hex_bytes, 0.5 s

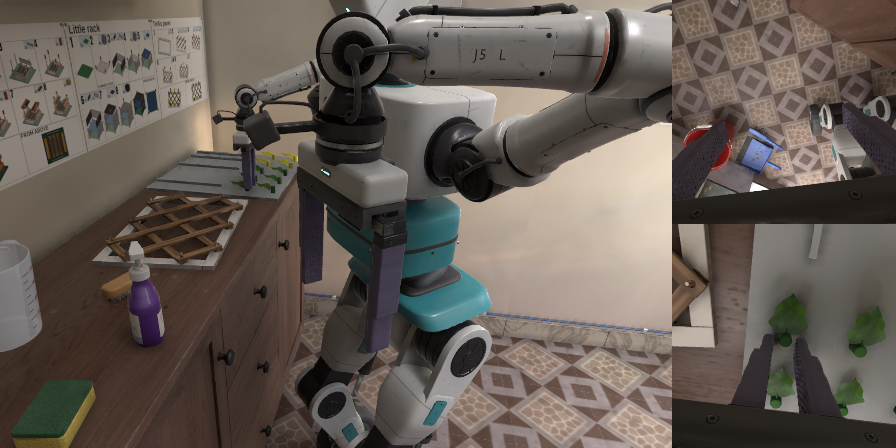R -244 496 1345, 0 100 0, 13 0 99, 23. L 17 292 429, 0 100 0, -50 0 87, 128. Base. Camera 529, 2 42 91, 100 -4 0

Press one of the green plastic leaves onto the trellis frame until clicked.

8017FF854800800800FFF800800800800800800000800800800
